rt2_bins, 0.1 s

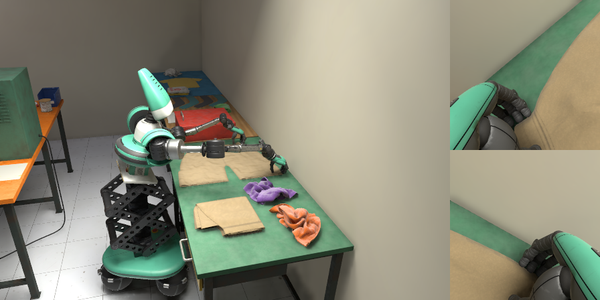R 769 -288 817, 8 17 -98, 99 -16 5, 40, tips 15 17 124, 21 72 125, 4 72 125, -12 72 122, -27 73 109. L 719 150 817, 2 0 -100, -99 16 -2, 40, tips 14 -17 124, 21 -72 125, 4 -72 125, -12 -73 122, -27 -73 109. Base. Camera -273 -1863 1841, 36 83 -43, 92 -40 1

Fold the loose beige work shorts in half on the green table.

0 127 129 128 128 128 128 171 128 129 128 128 127 128 128 127 128 128 127 128 128 127 128 127 128 128 128 128 128 171 128 128 128 128 129 128 128 129 128 128 129 128 128 129 128 128 128 128
